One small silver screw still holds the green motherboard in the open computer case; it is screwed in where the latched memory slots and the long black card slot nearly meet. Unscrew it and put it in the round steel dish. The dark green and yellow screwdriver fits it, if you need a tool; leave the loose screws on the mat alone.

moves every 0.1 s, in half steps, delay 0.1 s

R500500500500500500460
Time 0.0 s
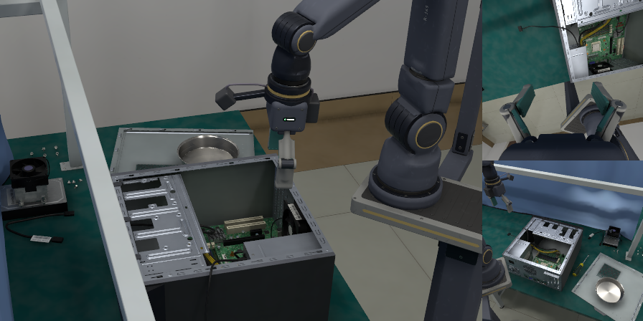C533 R521669515496600502493498600096e583589553

R500502507499512502460
R497506518498530503460
R493510535494556505500
R492516554491582508460
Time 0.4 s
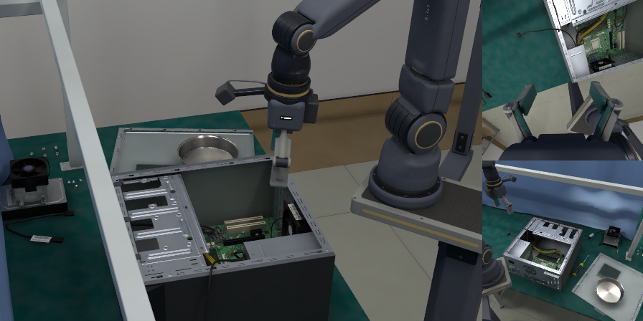C533 R521670517494600501509500600088e584589553

R492520567487596510460
R490522573484598511466
R490522576483600509500
R492522574481600508500
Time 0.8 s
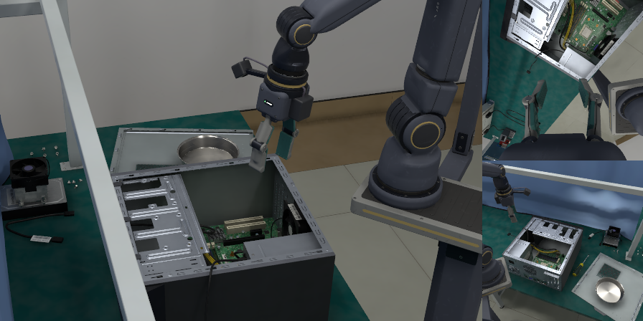C533 R518674532486599497572512568053e591589555

R490522573480598507500
R489522574476596505500
R490522576475596503500
R489522574475596503500
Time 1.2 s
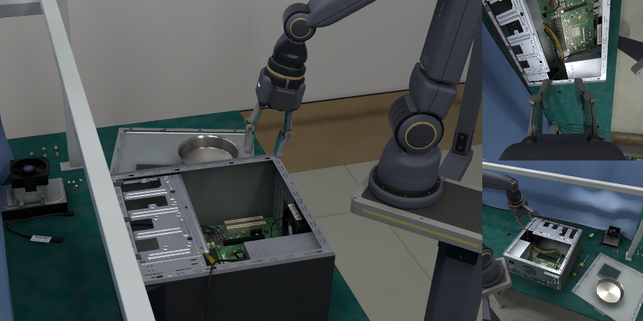C533 R516679549478597492598522498042e595590554

R489522574472596504500
R489522574469596501500
R490522573467594500500
R490522573464594501500
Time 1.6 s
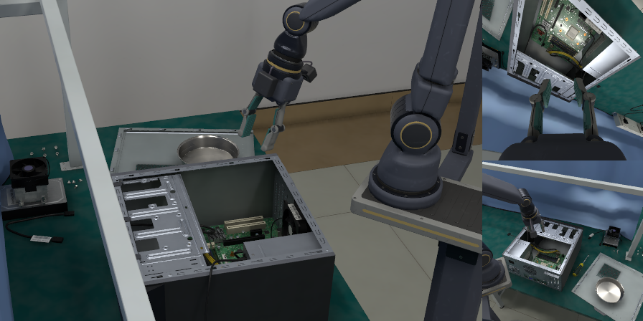C533 R513685567469594488562511423042e589589553

R490522576463592499500
R489522574461592498500
R489522574458590496500
R490522576456590495500
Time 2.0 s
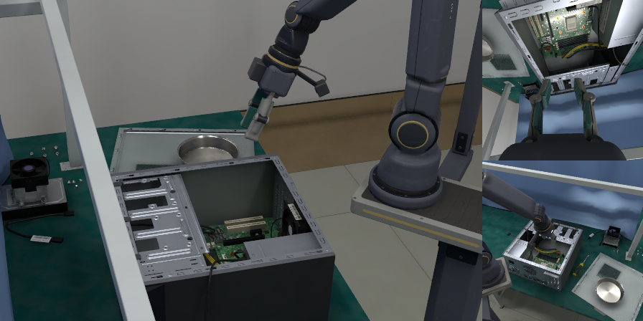C533 R511689581462591485505486401042e581589556

R490524573455588496500
R488528572454588495500
R490532570449586494500
R489536567446584494500
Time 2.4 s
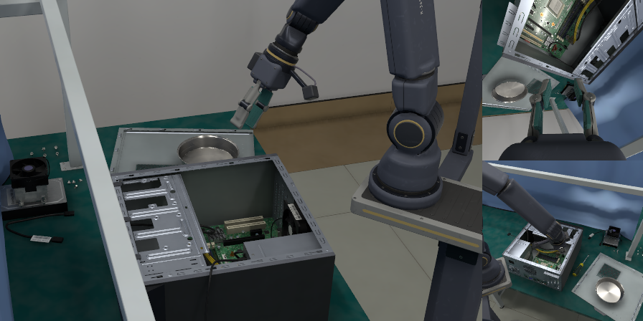C533 R509696599453586480438452438042e562592567

R489542564445584493500
R490548560442582494500
R492554554439580494500
R492558547438578493500
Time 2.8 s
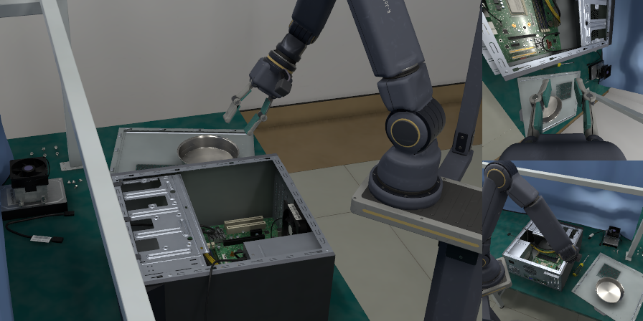C533 R506706613443579476418444511042e548602583

R493564540433574492500
R492570534432574491500
R489574524430572490500
R487576518428568486500
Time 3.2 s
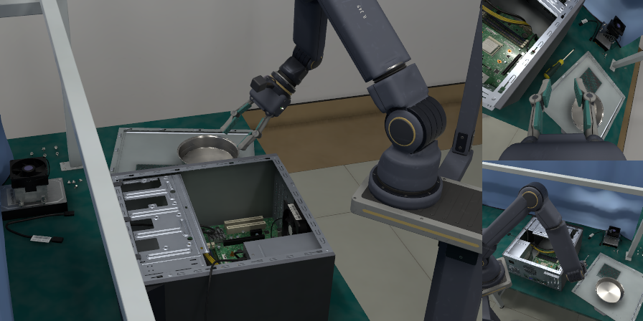C533 R504722621434569471440474576042e540618599

R485578504438556486500
R481580488454542488500
R480576477473524492500e472564524
R477572470491510498500e470558513
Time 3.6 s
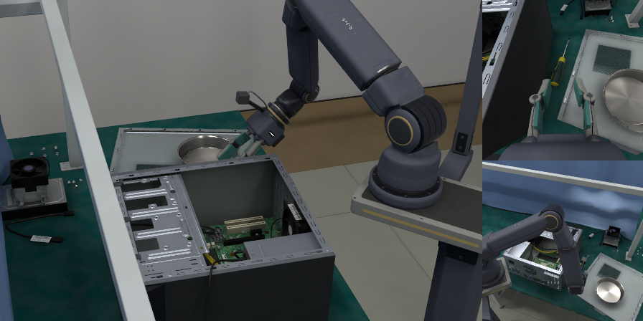C533 R501737620430564469467509594042e536630608

R482558471500502500500
R489538482
R493518490
hold
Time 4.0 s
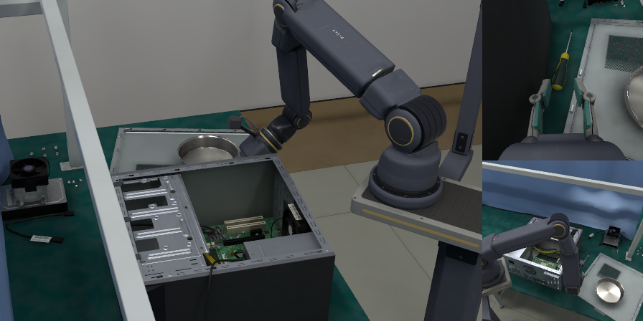C533 R497748615429564469469511594042e531640610

R501502498
R500500500
hold
R494506498
R488518493
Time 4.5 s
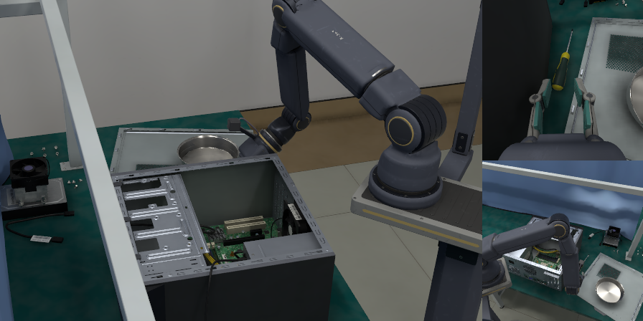C533 R497748615429564470469510594042e531641610

R480528490
R474536485
R474536485
R480530487
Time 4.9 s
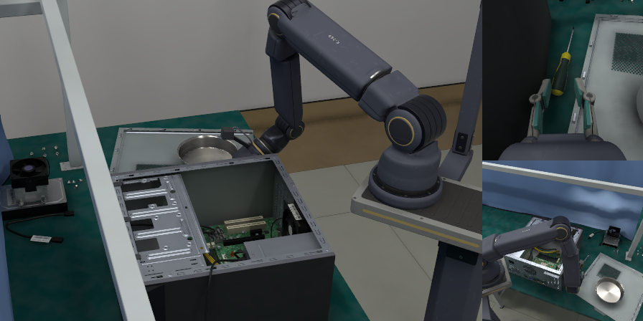C533 R492755612429564469468510594042e528648610

R484522491
R490514493
R495506496
hold
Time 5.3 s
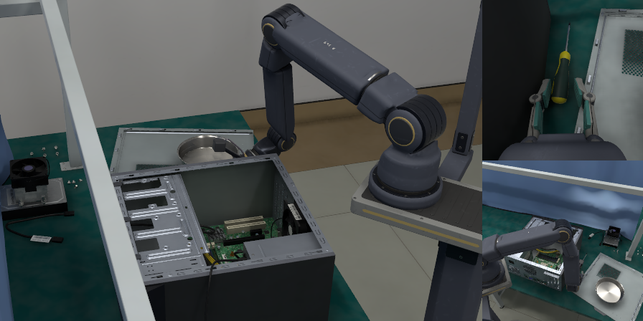C533 R489759610429564469469510594042e526651609

hold
R500500500500500500460
R500500500500500500460
R500500500500500500460
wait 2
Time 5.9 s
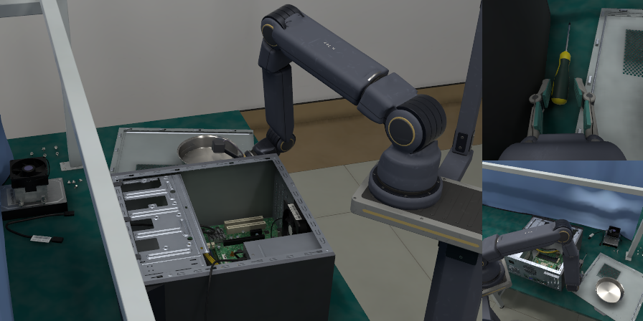C533 R489759610429564470469510594041e526651609

R500500500500502500465
hold
R500500500500500500500
hold
